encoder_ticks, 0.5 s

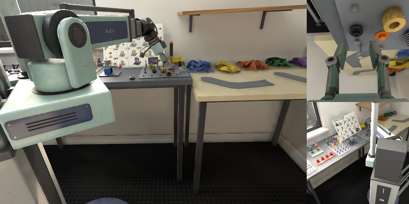R joints -39 88 41 41 -27 -78 71, 564 290 914, 41 -23 -88, 48 87 0, 41. Torso joints 639. Base. Camera 68 -543 1161, 39 81 -44, 89 -45 -5
1602,3054,41,41,1745,1156,2859,41,639,0,0,2048

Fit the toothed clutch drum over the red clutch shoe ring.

1598,3028,39,39,1699,1189,2884,41,639,0,0,2048
